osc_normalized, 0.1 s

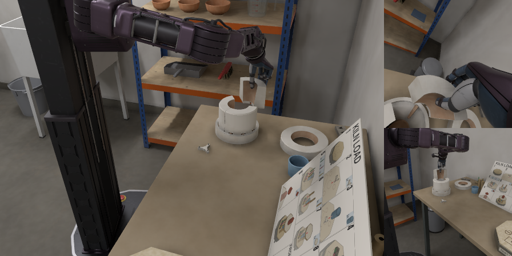R 524 47 161, -9 -10 -99, 65 74 -13, 24, tips 16 25 105, 20 62 106, 4 61 104, -8 33 56, -17 33 50. Base. Camera 384 -1045 712, -6 83 -56, 100 6 -2

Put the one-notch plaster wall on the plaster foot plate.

[-0.020, -0.028, -0.048, 0.000, 0.000, 0.000, 0.79, 0.000, 0.000, 0.000, 0.000, 0.000, 0.000, 0.000, 0.000, 0.000, 0.000, 0.000, 0.000, 0.000, 0.000, 0.000, 0.000, 0.000, 0.000]
